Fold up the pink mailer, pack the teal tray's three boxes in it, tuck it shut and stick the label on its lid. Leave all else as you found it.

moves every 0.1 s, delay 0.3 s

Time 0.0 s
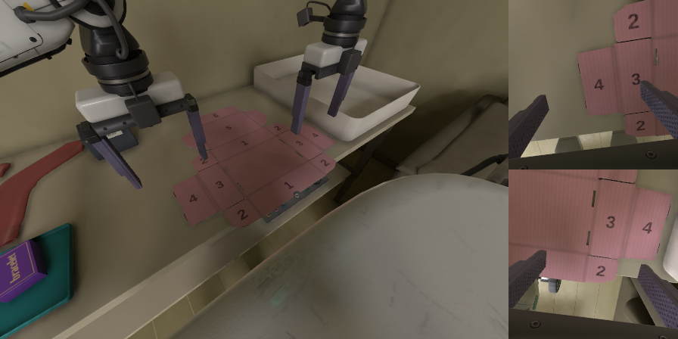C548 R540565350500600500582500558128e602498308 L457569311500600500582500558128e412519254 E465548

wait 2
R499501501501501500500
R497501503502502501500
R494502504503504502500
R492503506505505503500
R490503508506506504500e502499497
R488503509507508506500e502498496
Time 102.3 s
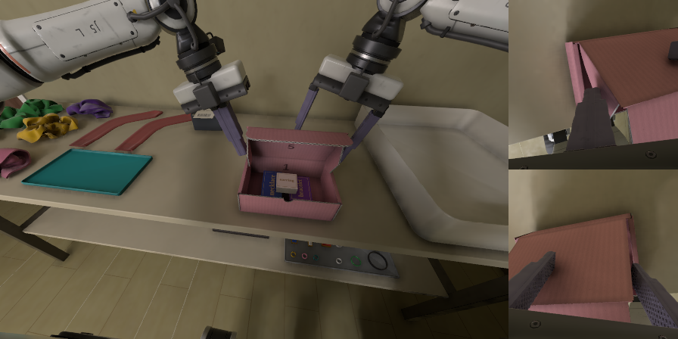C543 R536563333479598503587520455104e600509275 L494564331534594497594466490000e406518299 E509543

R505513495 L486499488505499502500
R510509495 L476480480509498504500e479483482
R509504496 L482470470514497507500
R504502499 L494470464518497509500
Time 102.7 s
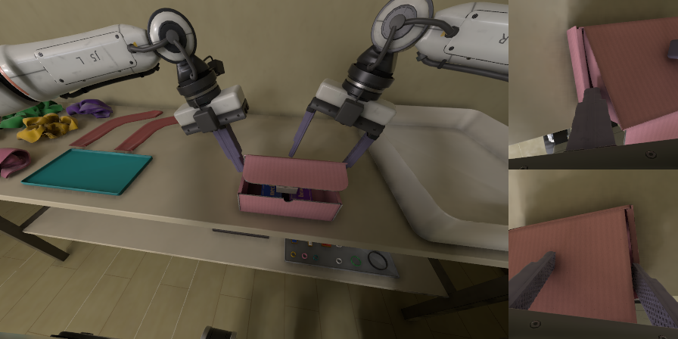C543 R536571329478597503587521455104e604512274 L493572327534594497594466490000e403522298 E509543

L504472464519497510500
L515475467516497508500
R501501500500500499500 L533486478509499505500e544466506
L548498490503500502500e553476512
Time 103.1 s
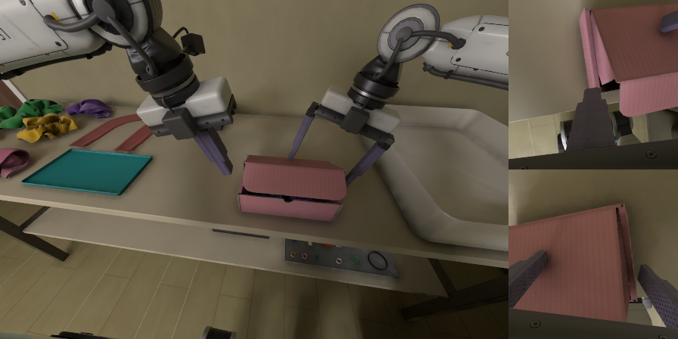C543 R538573327477597502587521455128e606514273 L486562315524595519597478488000e397512291 E509543

L554507497e556487514
L550512499e551495512
L531509500e530499506
hold
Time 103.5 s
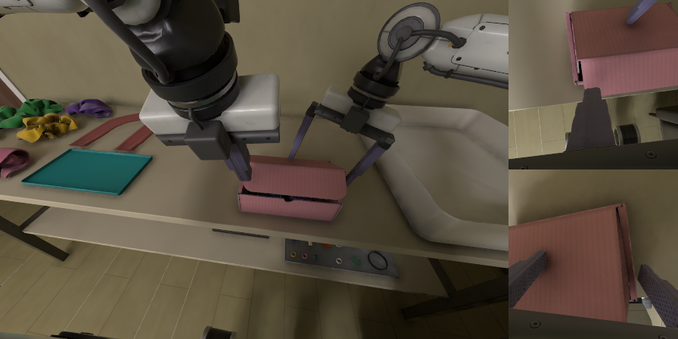C543 R538573327478597502587521455128e606513273 L503556304515592535599488488000e422496295 E509543

L501500501
hold
L500501500
L500508500500501500500
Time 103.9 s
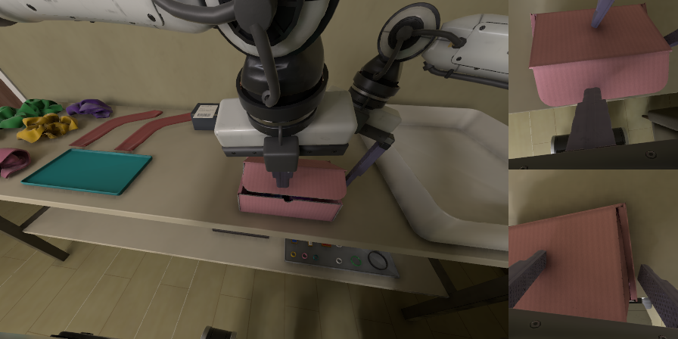C543 R538573327478597502587521455128e606513273 L513558304515593534599488488000e430495297 E509543

L501515501500502500500
R501502500 L501519504
L501519509
R501502499 L502516514
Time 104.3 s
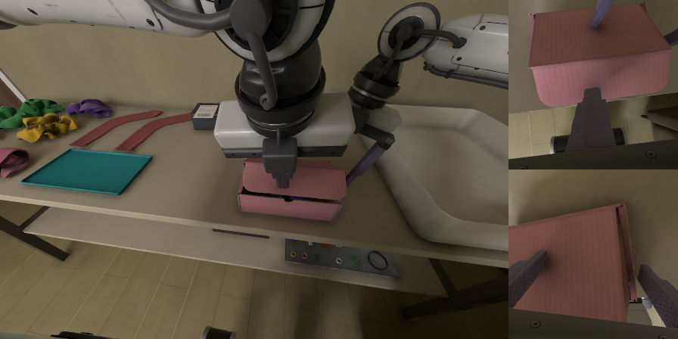C543 R538573327478597502587521455128e606513273 L514560304516593534598488487000e429496297 E509543

L502514518
R501503499 L502509520
L502505519
L502502513
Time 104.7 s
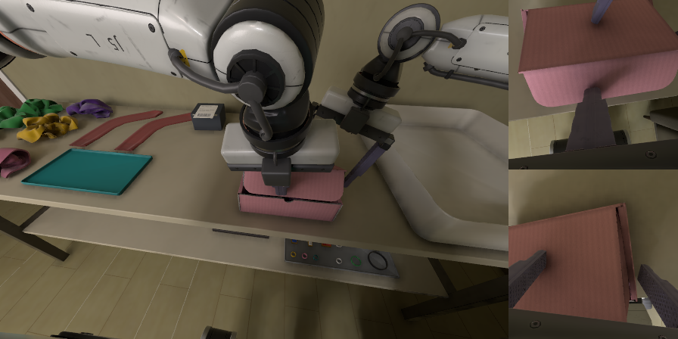C543 R538573327478597503587521455128e607514273 L514568308516593534598488486000e430500300 E509543

L501502505
R500504496 L500505499
R500508495 L499510495
R500510494 L499512493
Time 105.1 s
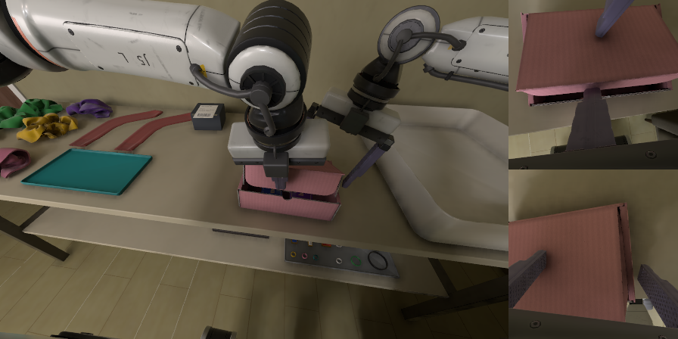C543 R539573328478597503586521454128e607514273 L515571314516593533598488486000e430503301 E509543

R500509495 L499510494
L500506497
R500503498
hold
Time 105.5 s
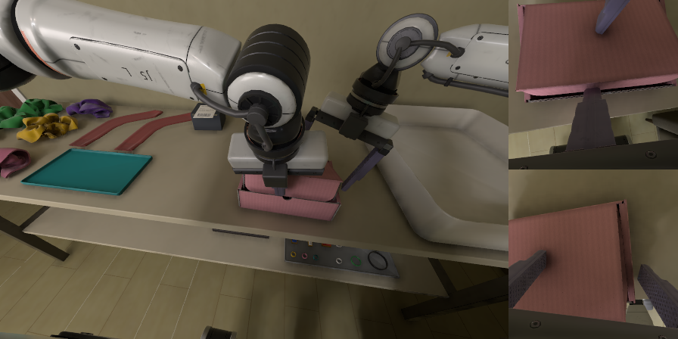C543 R538576326478597503586521454128e608515272 L515575311516593534598488486000e430505302 E509543

hold
hold
R500504498 L485483491500499499530
R500507498 L470468486501497497500e466484485
R500511497 L462472503503490492500e452493483
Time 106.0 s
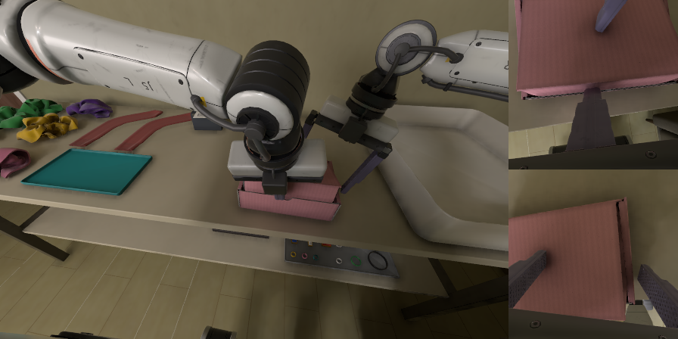C543 R538576326478597503587521455128e608515272 L515576311516593534598488486000e430505302 E509543

R500515497 L461485526504482487500e446507483
R500517499 L462495541505478484500
R501515500 L464499547506476483500
R501511500 L465501549507475483500
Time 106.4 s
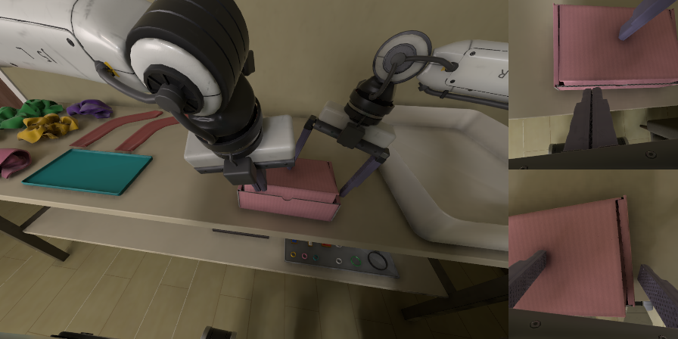C543 R538580325478597503587521455128e608516272 L502566311521590539598479496012e417502297 E509543

R501510500 L466502549507476483500
R501508500 L465502549507476483500
R501503500 L465501549507476483500
R502488499 L465501549507476483500e483518488
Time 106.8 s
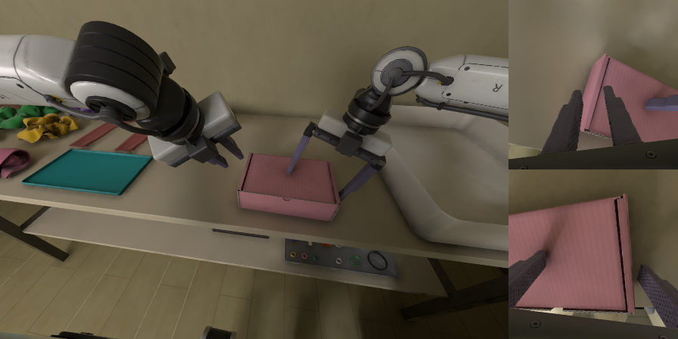C543 R538583325476597504587523456128e610518272 L486565331526579556584453527030e395511290 E509543

R504472500498498496460 L465501549507475482500e488515491
R514465500500492493460 L465500548507475482500
R526469500500486489460e492479498 L465500549507476483500
R535475500500483486500 L467502550507477484500
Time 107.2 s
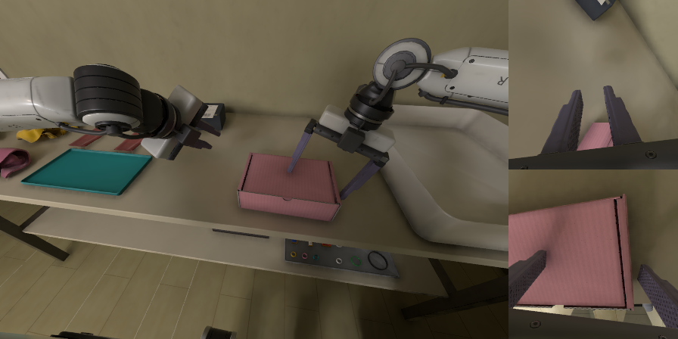C543 R539579325478597502587521456128e609517272 L470566353521566572554430547030e384521283 E509543

R536479500500482485460 L470505550506479485500
R522488500500488491460 L480511551505485489500
R507497500500496497460 L490517550503491493500
R501500501500500499460 L497519542e517506517
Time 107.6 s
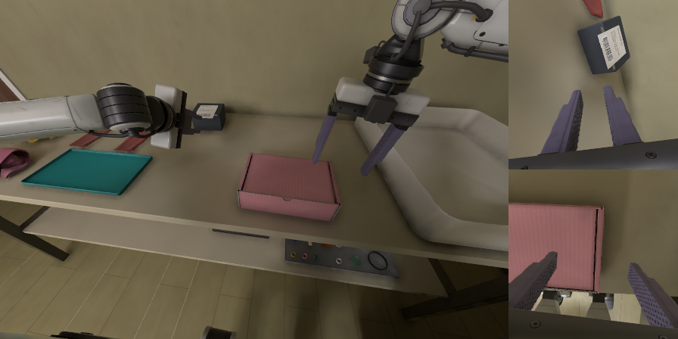C543 R551566325495600500597505476089e606509271 L455567375508554584515416552030e382528283 E509543

R500500500500500500464 L501515531
L503508517501500500500
L503503505
hold
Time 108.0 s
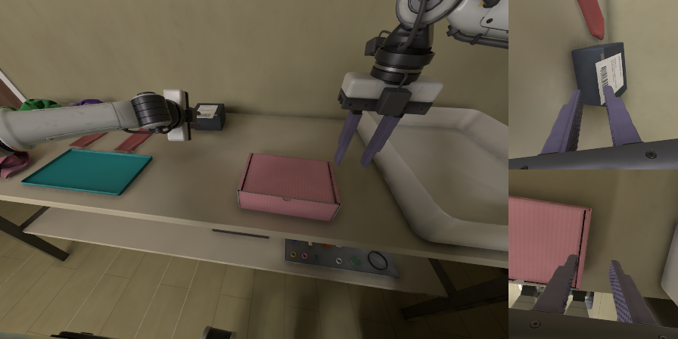C543 R554564325500600500599500483027e605507271 L450575396502550586501414550030e390533291 E509543

hold
L502500515
L503501529
L503502525500501501500
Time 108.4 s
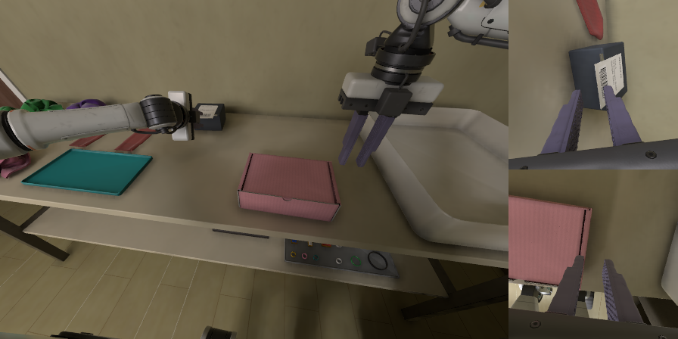C543 R554564325500600500599500483027e606507271 L450576397502550587501413550030e391533292 E509543

L502500515
L501500507
hold
L500500500
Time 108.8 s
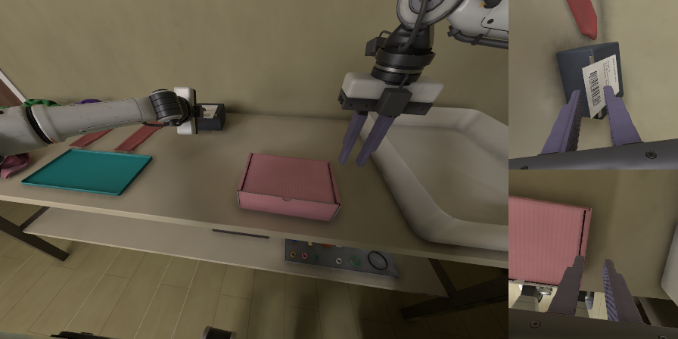C543 R554564325500600500599500483027e606507270 L451576407502550587502413550030e396533296 E509543

L500500500500500499470
hold
L499500500500500500500
hold
L499499504
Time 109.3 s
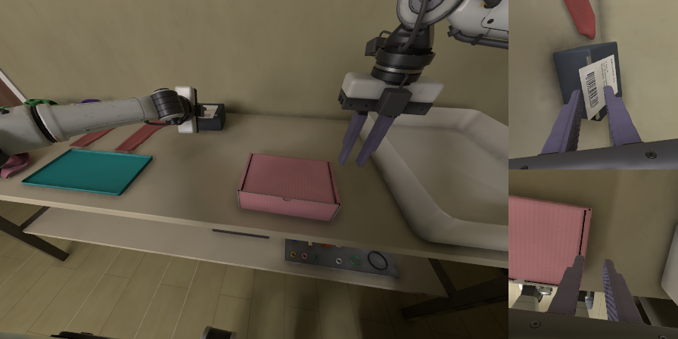C543 R554564325500600500599500483027e606507271 L451576408503550587501413550030e397534296 E509543

hold
L499504502
L499500502
L499493502
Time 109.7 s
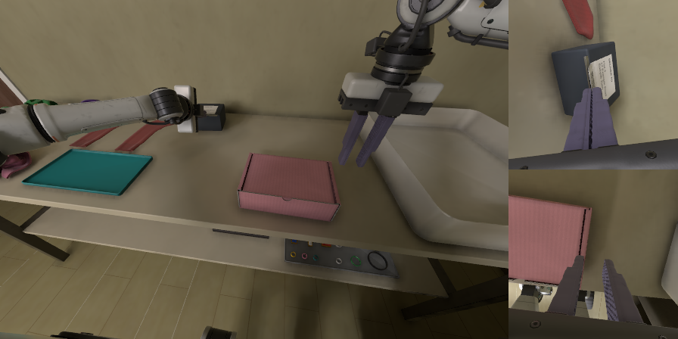C543 R554564325500600500599500483027e606507271 L451575408503549587501413549001e396534296 E509543

L499483499
L499470496e498484497
L500465487
L500464480
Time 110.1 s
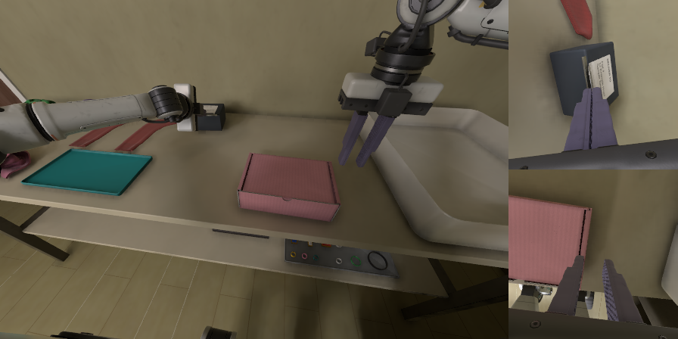C543 R554564325500600500599500483027e606507271 L451574408503550587501413550000e396533296 E509543

L499469474
L499477472
L499488482
L499496494
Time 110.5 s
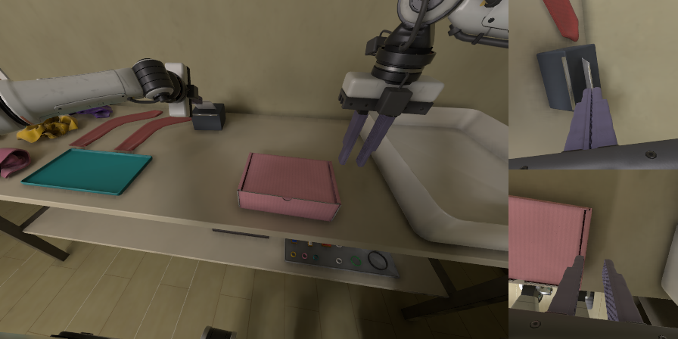C543 R554564325500600500599500483027e605507271 L451559403503550587501413550000e393526293 E509543

hold
hold
L514501483500513500500
L528501466500527500500
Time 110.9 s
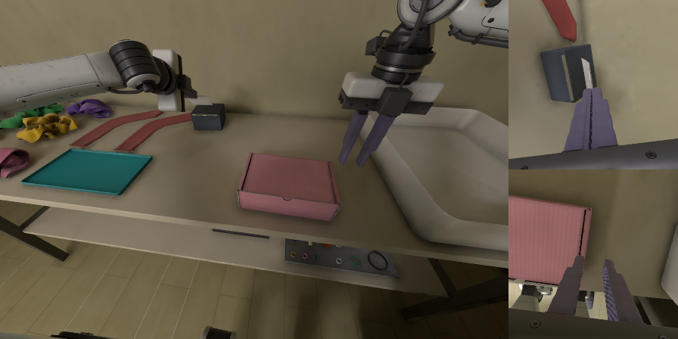C543 R554564325500600500599500483027e606507270 L451552395503550587501413550000e390524289 E509543

L532500460500532500500
L533500460500533500500e480501476
L533500460500533500500e484502480
L532500460500533500500
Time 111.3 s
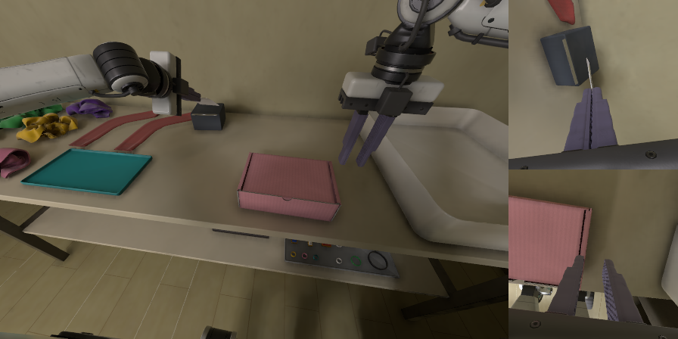C543 R554564325500600500599500483027e606507271 L456553387520550584511413549000e384525284 E509543

L533501460499533500500
L533500460499533500500
L533499460500533499500
L533500460500533499500
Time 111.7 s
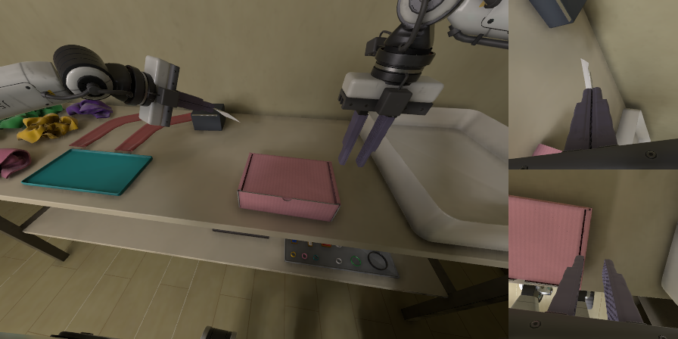C543 R554564325500600500599500483027e606507271 L471553370557550565534414537000e377527276 E509543

L533500460500532500500
L534500460500532500500
L539501461500530499500e526505528
L545504465500526499500e533502531
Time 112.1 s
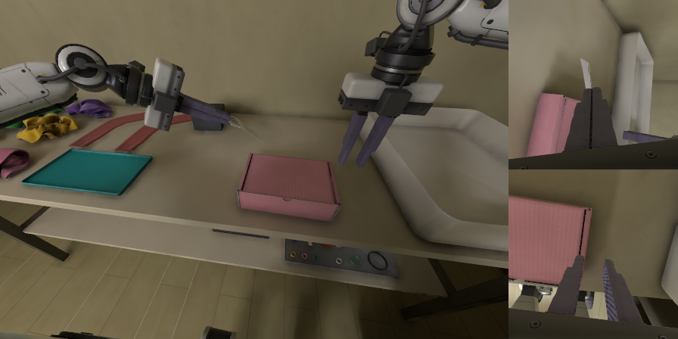C543 R554564325500600500599500483027e606507271 L485553352581550530547414517000e379531279 E509543

L550507474500516500500e533501528
L550510484500507500500e529500522
L537515491
L520520497
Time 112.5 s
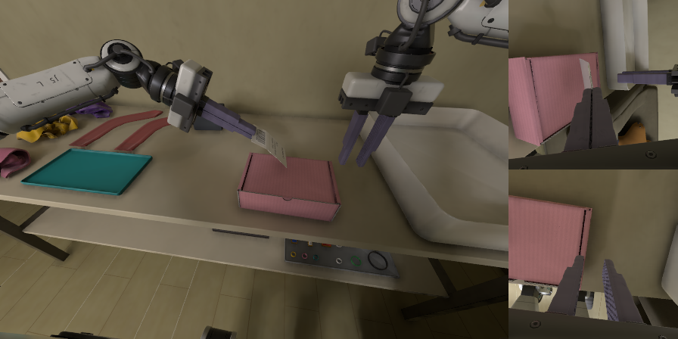C543 R554564325500600500599500483027e606507271 L503553335586550491549413495000e390533291 E509543

L506517499
R497500501 L498514501
R483505503 L493515502
R468510505 L489517502
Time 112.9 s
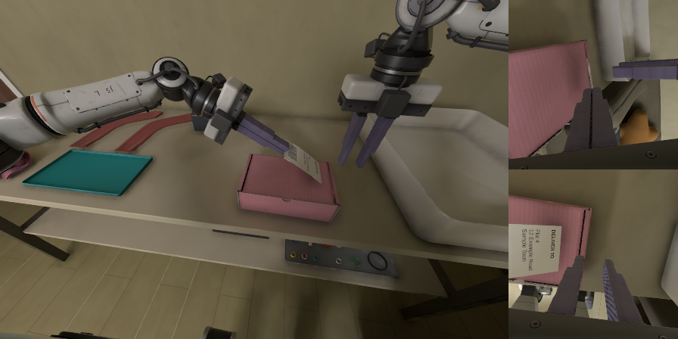C543 R554565325500600500599500483027e606508271 L520562330586550486549413492000e400536298 E509543

R462511507 L488518502
R462511507 L491518502
R462511506 L493517502
R464511506 L494515501
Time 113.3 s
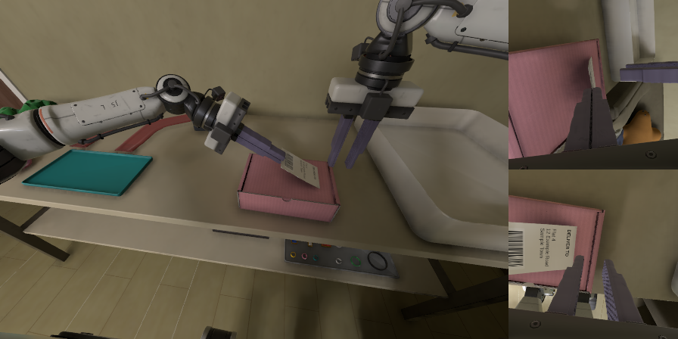C543 R545568326500600500599500483027e598508276 L516569331586550486549413492000e397540296 E509543

R478506504 L496509500
hold
hold
hold
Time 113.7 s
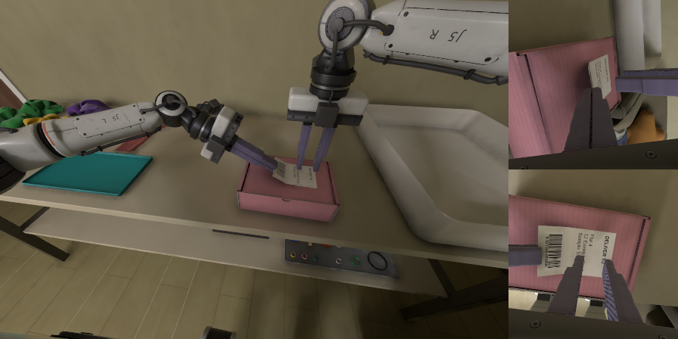C543 R530572329500600499599500483027e589509282 L513575332586549486549413492000e396543295 E509543

R497512500e499502500 L500500500500501501512
R495524501 Le501498501
R496523501 L500501500500500500500
R498516500
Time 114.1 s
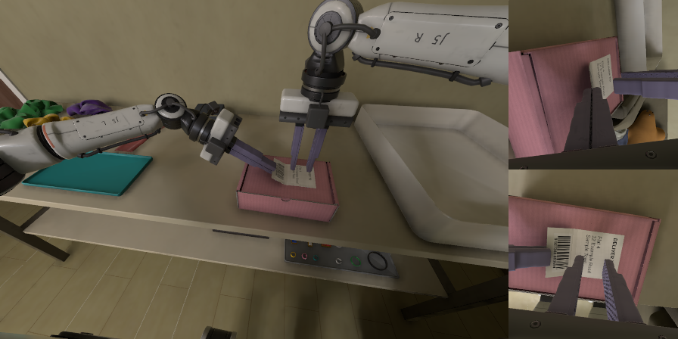C543 R529572329500600500599500483027e588510282 L513576332586549486549413492000e395543295 E509543

R499509500
L499499500
L494497501
L486491504500500500540
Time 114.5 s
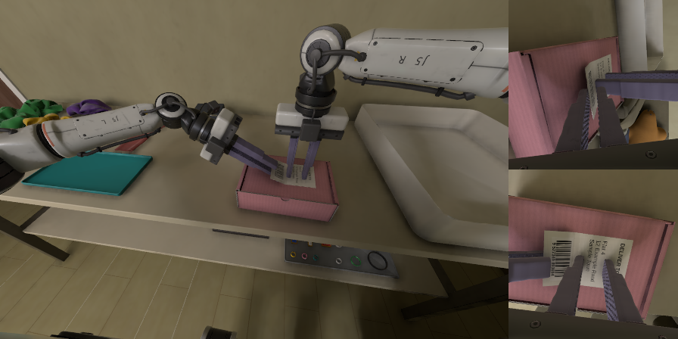C543 R527579330500600501599500483027e587512284 L513575332586550486549413491012e396543296 E509543

R499509500 L472484506500500500540
R499507500 L460477508500500500527e480489485
R498497500 L456474509
R495487500 L457471509
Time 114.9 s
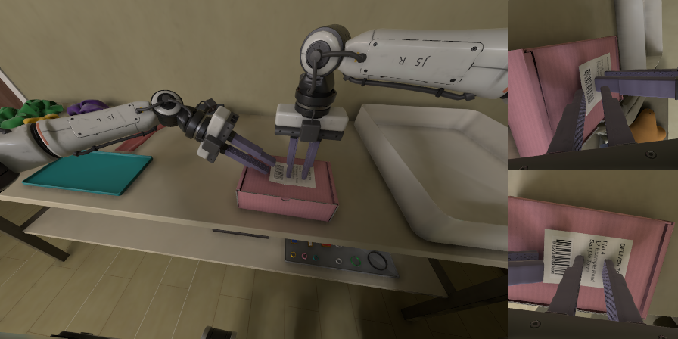C543 R527579330500600501599500483027e587512284 L508572332586550486549413491043e392541293 E509543

R482485503 L458469507
R472493505 L461472506
R478506504 L476484504
R491513502
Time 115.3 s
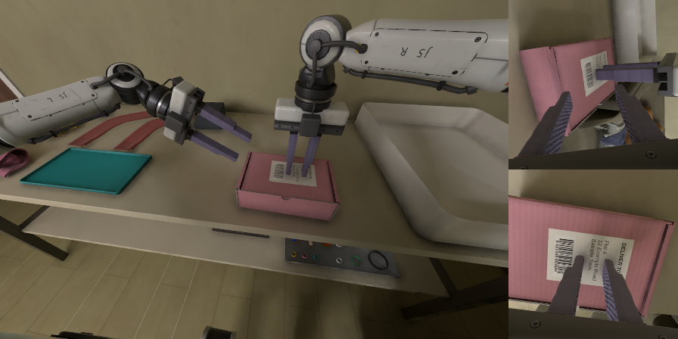C543 R526576329500600500599500483027e586510283 L491561335586550486549413492060e386537287 E509543

R499514500e500502502 L501500500
R500513500
R500509500
R500506500
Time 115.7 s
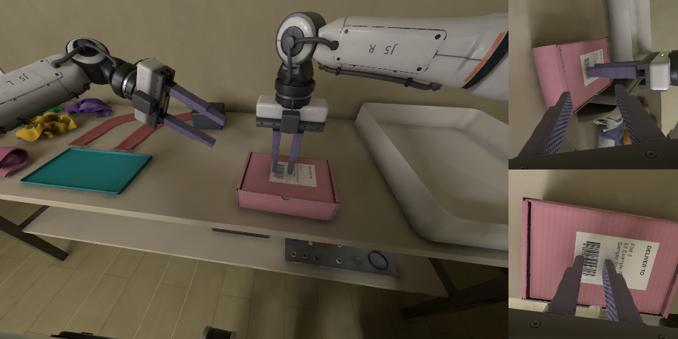C543 R518577331500600500599500483027e578511286 L480553337586550486549413491060e383535284 E509543

R502489499
R507471499499500500540
R520463497500500500540
R533470494500500500540
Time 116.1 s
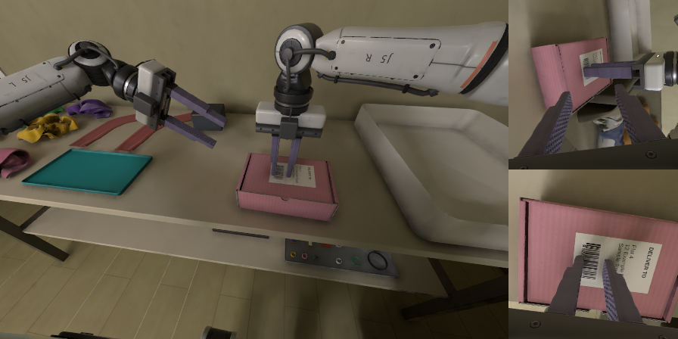C543 R518579331500600500599500483027e578511286 L480554337585550486549413491060e383535284 E509543

R541479493500500500540
R543483492500500500524
R543483492e531494481
R544483492e528494481
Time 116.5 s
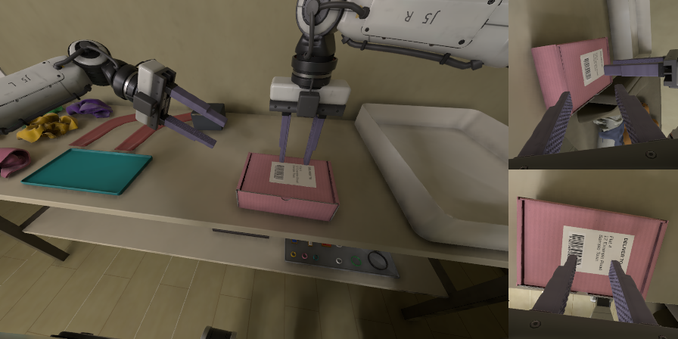C543 R526566329500600500599500483056e584506282 L480554337586550486549413491060e383535284 E509543

R544483492e526497481
R540485493e523499482
R524491496
R508497499
